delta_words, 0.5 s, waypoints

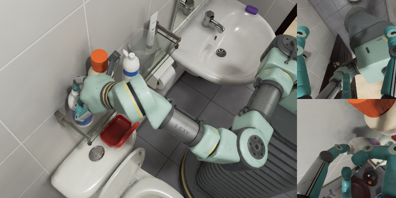R -114 649 355, -59 69 43, 55 73 -41, 13, tips 0 -5 149, 16 9 109, -17 10 108. L 555 450 112, 0 100 0, -81 0 59, 142, tips 0 82 147, 71 -41 147, -71 -41 147. Camera 1955, 9 88 46, 100 -10 0

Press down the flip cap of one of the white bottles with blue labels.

R left 3 up 18 away 2 tipright 1 open 1t500511495i500500500m500500500 L left 3 away 1 tipaway 0
